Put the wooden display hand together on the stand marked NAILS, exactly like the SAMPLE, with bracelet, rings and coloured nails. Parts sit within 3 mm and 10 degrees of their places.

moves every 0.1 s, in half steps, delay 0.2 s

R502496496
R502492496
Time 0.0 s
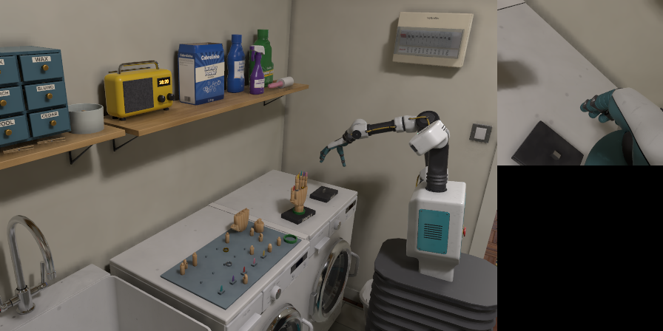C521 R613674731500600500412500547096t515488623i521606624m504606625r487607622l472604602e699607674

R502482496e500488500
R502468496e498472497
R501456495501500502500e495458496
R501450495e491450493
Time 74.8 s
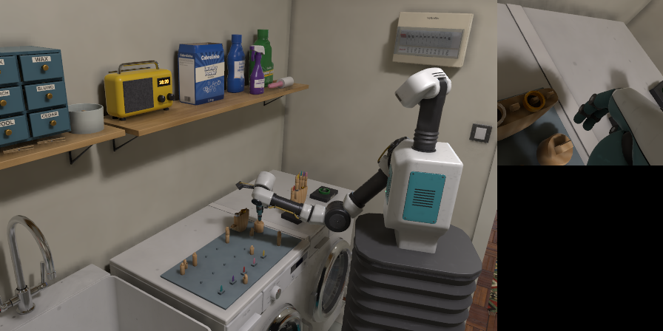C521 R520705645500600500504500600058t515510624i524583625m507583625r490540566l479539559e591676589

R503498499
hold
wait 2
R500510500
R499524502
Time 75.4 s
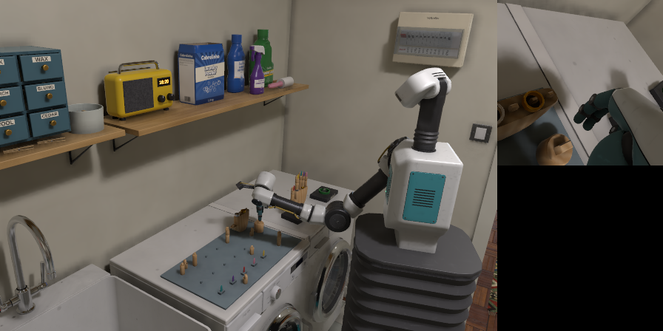C521 R520705645500600500504500600058t515510624i524583625m507583625r490540566l479539559e591676589

R500540500
R501546498t500506500i500494500m500494500
R501540498t500502500i500499500m500499500
R501528498t500509500i500496500m499496500r500500499l500500499
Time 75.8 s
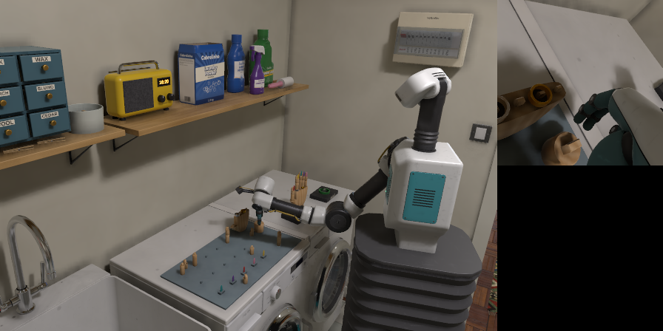C521 R520712646501600500504500600057t515510624i524583625m507582625r490540566l479539559e592676589

R501512498t500504500i500495500m500495500r500500501l500500501
R502502497t500504500i500495500m500495500r500500501
Rt500503500i500495500m500495500
Rt500503500i500495500m500496500
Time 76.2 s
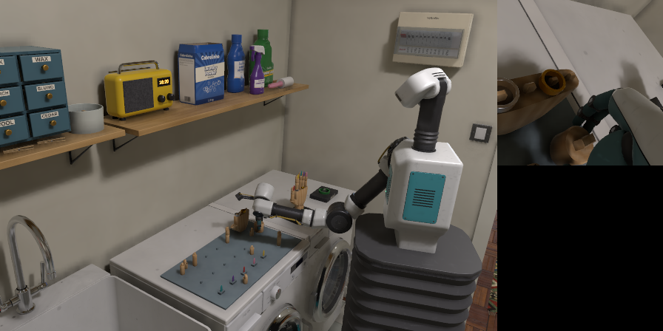C521 R520717646500600500504500600044t515518624i524577625m506576625r490540566l479539560e593677589

Rt500504500l500500499
Rt500507499m500497499r500500499
Rt501515497i499495499m500494498r500500497l500500497
Rt502520495i499492498m499492497l501500497
R501496498t501517496r500500497
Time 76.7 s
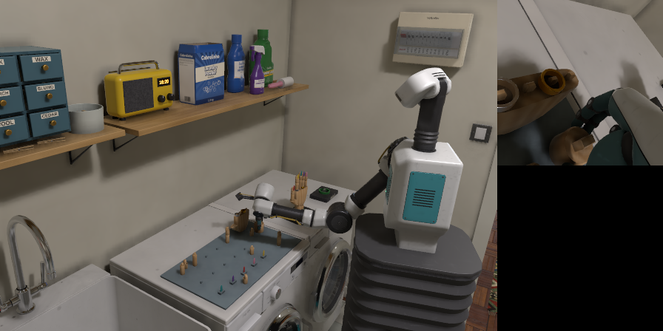C521 R520717646500600500504500600038t515520624i524573626m506573625r490540566l479539560e593677589

Ri499490498m500490497r500500497l501501497
R501490498m500491498r500500497
R501482498t501515497i499491498r500500497l500500498
R501472498m500492498r500500497l500500498
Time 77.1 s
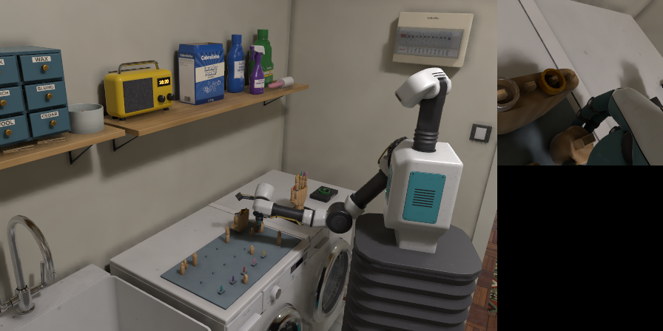C521 R520717646500600500504500600036t515522624i524573625m506572625r490540562l479540556e593677589

R501466498t501514497i499492499m500493498l500500498
R501448498t501513497i499493499r500501498l500501498
R499422497t500512498i499494499m500494498l500501498
R502406504m500494499r500501498
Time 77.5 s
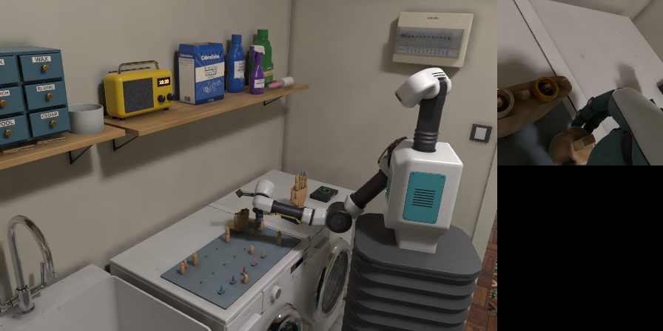C521 R520713646500600500504500600036t515521624i524572625m506572625r490540559l479540553e592677589

R508406517t500511498m500495499r499501499l500501499
R515422543500498500500i500495499r499501499
R525448574t501510498r499502499
R534472594500496500500
